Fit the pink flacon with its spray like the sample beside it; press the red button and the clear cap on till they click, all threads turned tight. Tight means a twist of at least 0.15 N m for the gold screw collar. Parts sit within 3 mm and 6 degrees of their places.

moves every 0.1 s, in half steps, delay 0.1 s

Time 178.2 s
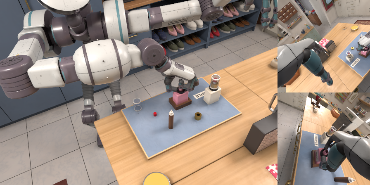C545 R530661410502600500600498495016t524532634i526582635m509556579e391606384 L597594435500600499488501599119t521514652i530370654m506370654e584627530

hold
R501500498500502500500t500501499i500498499
R500500500500506500500t500500501i500499500
Rt500499500i500501500
Rt500499500
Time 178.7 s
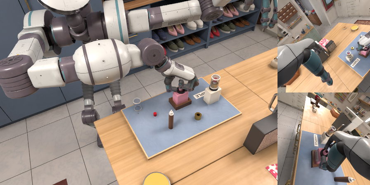C545 R530661410502600500600498493016t524532634i526582635m509556579e391605384 L597594435500600499488501599119t521514652i530370654m506370654e584627530

Rt500499500i500501500
Rt500498500i500501500
Rt500494500i499505500m500500501
Rt500491500i499509499m500499506
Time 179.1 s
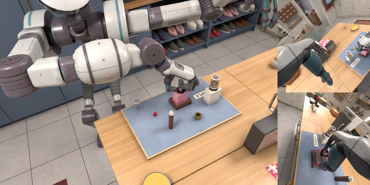C545 R530661410502600500600498492019t524530634i526584635m509556579e391605384 L597594435500600499488501599119t521514652i530370654m506370654e584627530

Rt500495499m500500507
Rt500500499i499504500m500500507
R500496497m500500507
R499480494i500499500m500499506
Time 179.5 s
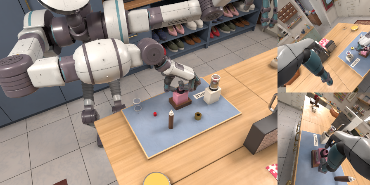C545 R530661410502600500600498492029t524525633i525592635m509555586e391605384 L597594435500600499488501599119t521514652i530370654m506370654e584627530

R495464484m500499505e495478504
R480460456500502503500i500499500
R469466427500506503500
R460472409502506501500
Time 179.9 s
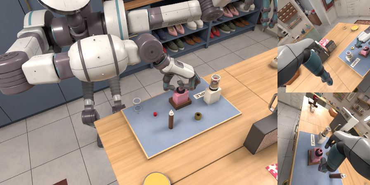C545 R527654403501600500600499491026t524526633i525591635m509554592e389602385 L597594435500600499488501599119t521514652i530370654m506370654e584627530

R460480406502506501500
R462486407500506503500
R466494418500506503500
R473504438
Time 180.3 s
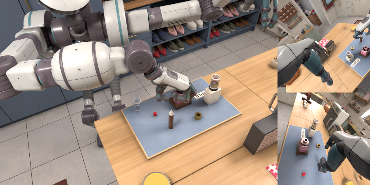C545 R519650384500600501599500487026t524526633i525591635m509554592e380603382 L597594435500600499488501599119t521514652i530370654m506370654e584627530

R484510461e485506497
R493508482
R499504494
hold
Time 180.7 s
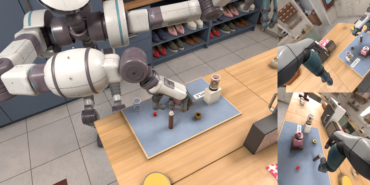C545 R516652377500600501599500486026t524526633i525591635m509554592e376605381 L597594435500600499488501599119t521514652i530370654m506370654e584627530

hold
hold
R499504502500502500500t500502500i500498500
R499508502t500505500i501494500
R499510502t500509500i501491500
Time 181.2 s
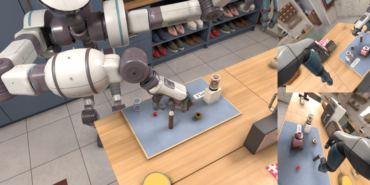C545 R516652377500600501599501485026t524526633i525591635m509554592e376605381 L597594435500600499488501599119t521514652i530370654m506370654e584627530

R499512502t500504501i500499500
R500512500t500501500i500499499m500500499
R500512500t500496500i500499500m500500501
R502514501t500499500i500495500
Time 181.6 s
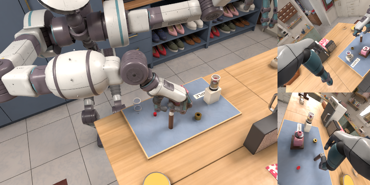C545 R516654377500600501599501485017t524532633i525586635m509554592e376606381 L597594435500600499488501599119t521514652i530370654m506370654e584627530

R502516501t500503500
R500514500i500496500
Rt500505500i500498500
hold
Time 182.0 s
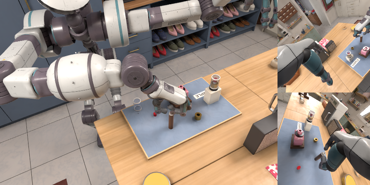C545 R516657377500600501599501485014t524533633i526581635m509554593e376608381 L597594435500600499488501599119t521514652i530370654m506370654e584627530

R500500500t500499500
Rt500500499i500497499m500500498
Rt500501500i500500501m500501500
Rt500501500i500499500
Rm500500501
Rt500503500i500495500
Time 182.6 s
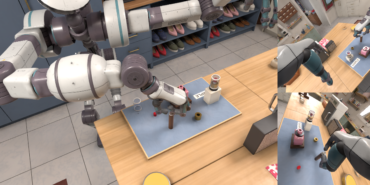C545 R516658377500600501599501485011t524536633i526579635m509555593e376608381 L597594435500600499488501599119t521514652i530370654m506370654e584627530

Rt500505500
Ri500495500
Rt500504500i501495500
Ri501495500
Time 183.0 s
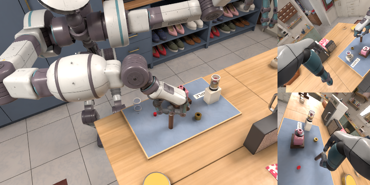C545 R516658377500600501599501485004t524540633i527574635m509554593e376608381 L597594435500600499488501599119t521514652i530370654m506370654e584627530

Rt500503500i501495500
Rt500504500i500499500
Rt500502499i500498499m500500499
Rt501505497i501494496m500500496
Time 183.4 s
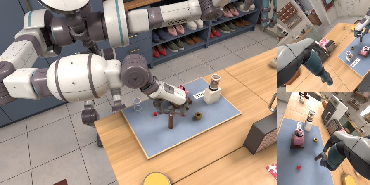C545 R516658377500600501599501485000t524542634i527571636m509554593e376608381 L597594435500600499488501599119t521514652i530370654m506370654e584627530

Rt501509495i502489494
R500496500m500500496
R500478500t501510496i502489495m500500496
R499456502m500500496
